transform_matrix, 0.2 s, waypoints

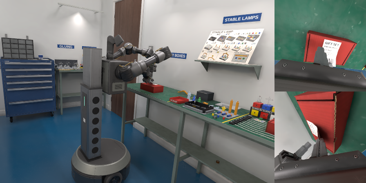R 527 4 102, 69 43 -58, -64 -2 -77, 0. L 605 70 124, 0 -11 -99, 4 -99 11, 0. Base. Camera -676 -1403 418, 58 78 -23, 81 -58 7
right matrix: 0.346 -0.637 0.689 0.527 -0.901 -0.021 0.433 0.004 -0.261 -0.771 -0.581 0.102; gripper: 0.000
left matrix: 0.999 0.036 0.003 0.605 0.036 -0.994 -0.106 0.070 -0.001 0.106 -0.994 0.124; gripper: 0.000
base: 0.000 0.000 0.000

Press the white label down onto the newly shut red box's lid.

right matrix: 0.345 -0.638 0.689 0.527 -0.902 -0.022 0.432 0.003 -0.261 -0.770 -0.583 0.096
left matrix: 0.999 0.040 0.002 0.608 0.040 -0.989 -0.141 0.026 -0.003 0.141 -0.990 0.102
